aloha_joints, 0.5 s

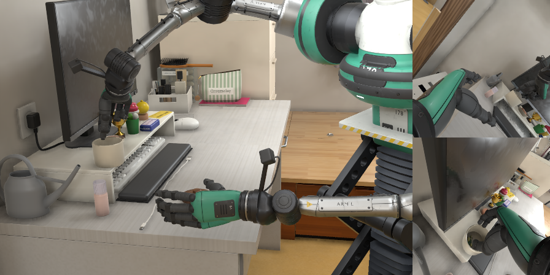R joints -59 144 40 70 85 -87 147, 594 -431 177, 22 -13 -97, -41 -91 3, 39, tips 15 21 124, 23 75 125, 6 75 125, -10 40 64, -22 39 57. L joints 38 22 -58 83 -8 4 133, 547 -114 114, 4 -100 -7, -100 -4 0, 96, tips 15 12 123, 21 -106 124, 4 -106 125, -13 -107 122, -28 -104 102. Torso joints 237. Camera 1020 734 534, -51 -81 -30, -84 54 -4
[0.671, 0.379, -1.021, 1.445, -0.145, 0.066, 2.318, 1.00, 0.015, 0.012, 0.123, 0.021, -0.106, 0.124, 0.004, -0.106, 0.125, -0.013, -0.107, 0.122, -0.028, -0.104, 0.102, -1.035, 2.510, 0.701, 1.226, 1.492, -1.513, 2.562, 0.41, 0.015, 0.021, 0.124, 0.023, 0.075, 0.125, 0.006, 0.075, 0.125, -0.010, 0.040, 0.064, -0.022, 0.039, 0.057, 0.237]

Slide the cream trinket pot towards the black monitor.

[0.670, 0.379, -1.021, 1.445, -0.145, 0.066, 2.318, 1.00, 0.015, 0.012, 0.123, 0.021, -0.106, 0.124, 0.004, -0.106, 0.125, -0.013, -0.107, 0.122, -0.028, -0.104, 0.102, -1.024, 2.496, 0.699, 1.260, 1.486, -1.506, 2.585, 0.62, 0.015, 0.007, 0.124, 0.023, 0.086, 0.125, 0.006, 0.087, 0.125, -0.010, 0.040, 0.067, -0.022, 0.039, 0.060, 0.237]
